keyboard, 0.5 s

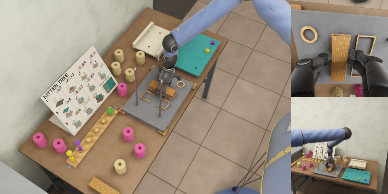R 102 1437 1039, -5 100 -2, -52 -5 -85, 42, tips 0 -32 176, 15 32 178, -15 32 178. Base. Camera 1501, -1 83 56, 100 1 0

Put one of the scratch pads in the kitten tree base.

> a2 f3 s1 i1 l2 x15
